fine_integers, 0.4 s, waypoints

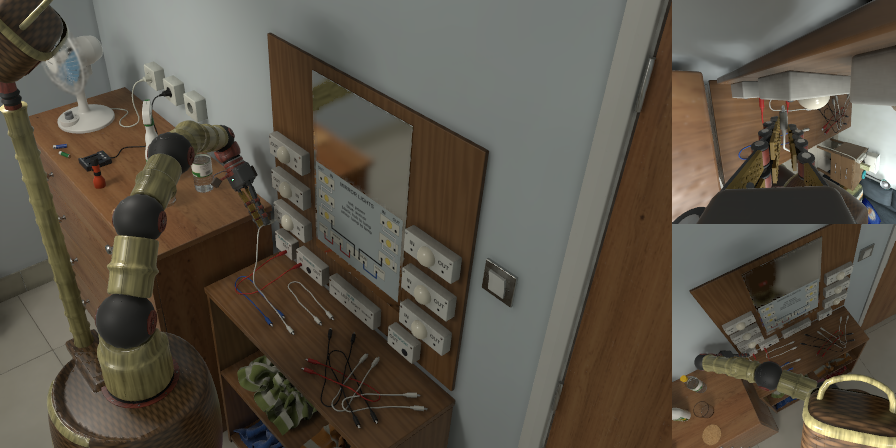R 608 345 197, 8 -64 -76, 0 -77 64, 11. Base. Camera -300 -1181 1513, 49 63 -60, 79 -62 0
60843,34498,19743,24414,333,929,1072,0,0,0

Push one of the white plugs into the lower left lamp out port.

61567,34535,19759,24465,365,836,44,-6,-1,1
